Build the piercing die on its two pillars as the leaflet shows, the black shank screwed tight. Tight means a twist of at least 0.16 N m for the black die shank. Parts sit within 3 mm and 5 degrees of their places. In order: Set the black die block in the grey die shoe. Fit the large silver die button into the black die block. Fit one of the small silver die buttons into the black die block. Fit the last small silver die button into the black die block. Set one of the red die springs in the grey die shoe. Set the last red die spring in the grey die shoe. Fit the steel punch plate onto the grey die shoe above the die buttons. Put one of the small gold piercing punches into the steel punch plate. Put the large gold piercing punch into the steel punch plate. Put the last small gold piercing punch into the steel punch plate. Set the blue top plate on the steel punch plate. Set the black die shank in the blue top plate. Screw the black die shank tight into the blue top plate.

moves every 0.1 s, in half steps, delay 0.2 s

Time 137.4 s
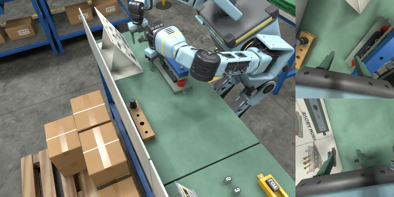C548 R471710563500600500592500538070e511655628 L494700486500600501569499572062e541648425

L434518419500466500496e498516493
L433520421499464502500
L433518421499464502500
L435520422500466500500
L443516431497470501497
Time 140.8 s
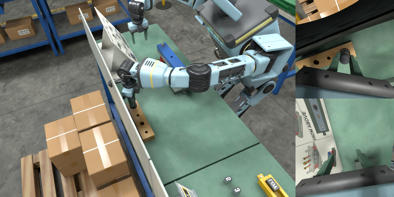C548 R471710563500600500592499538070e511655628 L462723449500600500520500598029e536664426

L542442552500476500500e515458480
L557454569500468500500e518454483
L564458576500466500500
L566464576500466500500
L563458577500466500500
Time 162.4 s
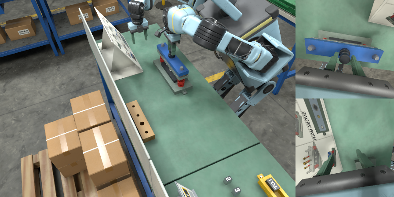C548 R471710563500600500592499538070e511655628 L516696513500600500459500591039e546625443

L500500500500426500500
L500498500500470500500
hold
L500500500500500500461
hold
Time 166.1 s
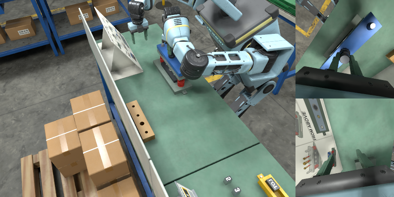C548 R471710563500600500592499538070e511655628 L516696512500600501429501430029e533658438

L500500500
L500500500499494502500
L500500500500458500500e502486501
Re500500500 L500500500500416500500e508468494
L500500500500394500500e511456491
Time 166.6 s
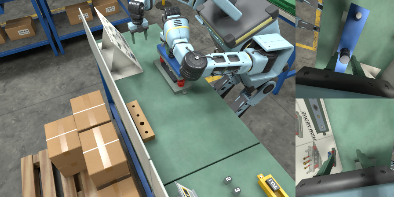C548 R471710563500600500592499538070e511655628 L516696513500600500411500454039e532660439

L500498500500388500500e512456496
L500498500500386500500
L500502500500388500500
L500498500501390503500e507476498
L500500500500390500500
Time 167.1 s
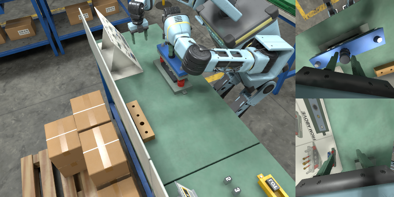C548 R471710563501600500592499538070e511656628 L516696512500600500484500401039e535651438

L500498500500390500500e509474499
L500502500500390500500
L500500500500390500500
L500500500500390500500
L500500500502390501500
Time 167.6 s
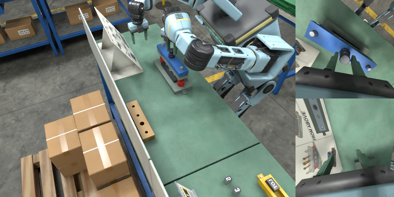C548 R471710563501600500592499538070e511655628 L516696513500600500576500435039e537645438

L500500500502388501500e510474501
L500498500500388500500
L500498500500388500500e513468506
L500500500500390500500
L500500500500390500500e516466507
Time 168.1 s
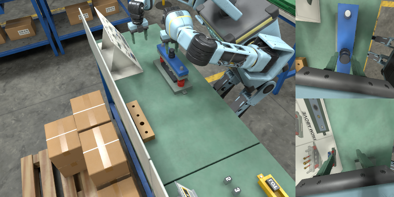C548 R471710563500600500592500538070e511655628 L516696513500600500595500532039e539639438

L500500500500388500500
L500500500500388500500e518466510
L500500500502388501500
L500500500502388501500e519464513
L502500501500390500500
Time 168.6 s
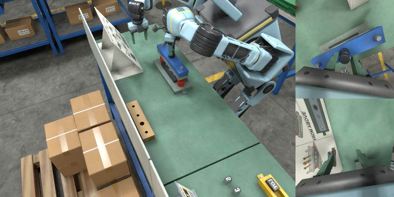C548 R471710563500600500592499538070e511655628 L516696513500600500530500595039e543630441

L500498500500390500500e523462520
L500500500500388500500
L500498500500390500500e527464521
L500500500500426500500
L500500500502470501500
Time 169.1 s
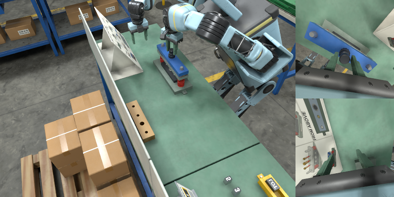C548 R471710563501600500592499538070e511655628 L516696513500600500425500567039e549620445

L500500500
L501500498500500500461
hold
L500500500
hold
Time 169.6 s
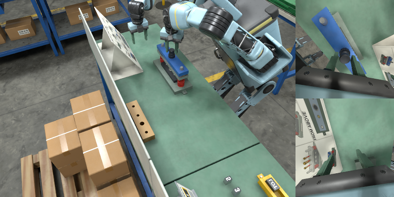C548 R471710563500600500592499538070e511655628 L516696513500600501408500538034e551617447

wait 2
L502500501500544500500e469544473
L500500500500586500500e454568460
L500500500500602500500
L499500502500604500500
L499500502500604500500
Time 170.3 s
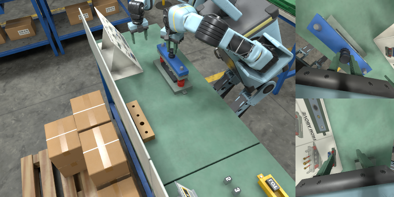C548 R471710563500600500592500538070e511655628 L517696513500600500418500557029e546625443

L499500502500602500500e486528491
L500500500500602500500
L500500500500602500500
L499500502500602500500e487530496
L499502502498604499500
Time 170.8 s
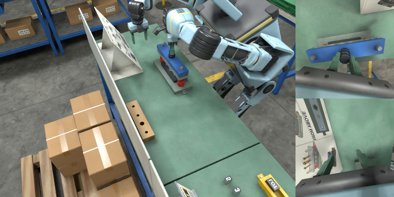C548 R471710563500600500592499538070e511655628 L516696512500600501509499600029e541634439

L499502502498604499500e490524499
L499502502500604500500
L500502500500602500500
L499502502500602500500e496510501
L499502502500604500500
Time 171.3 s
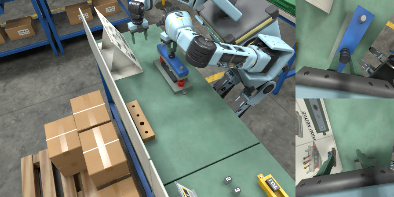C548 R471710563500600500592500538070e511655628 L516696512500600501582499557029e538642438

L499502502500604500500
L499502502499602502500e493518502
L499502502499602502500
L499502502500604500500
L499502502500604500500e494522500
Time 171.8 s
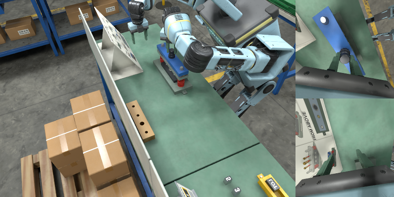C548 R471710563500600500592499538070e511655628 L516696512500600501590500457029e536647437

L499502502499604502500
L499502502499602502500
L499502502500604500500e494518504
L499502502500602500500
L499502502500592500500
